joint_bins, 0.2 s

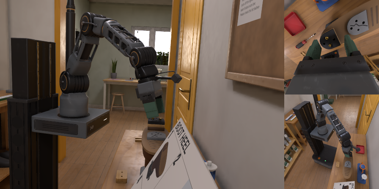R joints 34 27 91 10 46 -34, 521 -285 224, 30 -5 -95, -12 -99 1, 68. Torso joints 505. Base. Camera 637 -1035 390, -21 97 -14, 97 22 5

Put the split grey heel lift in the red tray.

128 130 129 129 125 127 184 128 128 128 128
